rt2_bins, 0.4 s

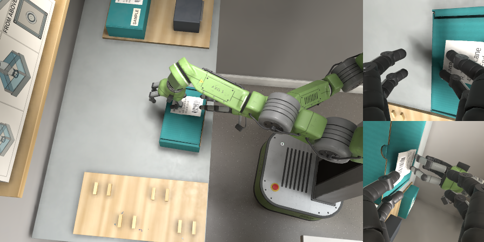R 593 63 142, 97 7 -25, 21 36 91, 72, tips 19 -44 147, 18 44 147, -18 44 147, -18 -43 146. L 752 68 100, 29 0 -96, -96 -3 -29, 61, tips 19 42 146, 18 -35 147, -18 -34 146, -18 36 146. Base. Camera 557 551 1287, 9 -33 -94, -97 -25 0

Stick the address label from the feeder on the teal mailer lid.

0 127 128 128 128 128 128 111 128 128 128 128 128 128 128 128 128 128 128 128 129 129 128 128 128 128 61 128 140 128 128 120 128 128 120 128 128 140 128 128 128 128
